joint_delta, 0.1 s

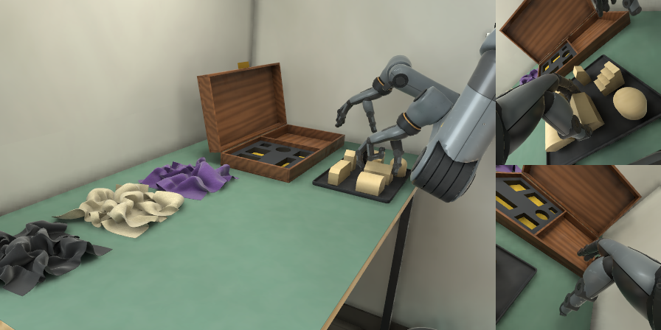R joints -4 19 -16 124 4 -80 22, 498 -224 877, 0 0 -100, 100 0 0, 96, tips 17 -13 122, 29 106 123, 6 107 125, -18 107 121. L joints 15 27 -76 122 -16 -94 82, 354 -21 826, 0 0 -100, -100 -2 0, 67, tips 17 -6 123, 27 -89 125, 6 -89 124, -13 -41 58. Torso joints 681. Base. Camera 73 1123 1224, 50 -80 -34, -84 -54 4

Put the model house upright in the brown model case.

L502497505513503486491485t502483499i499507500m500510499r500499498
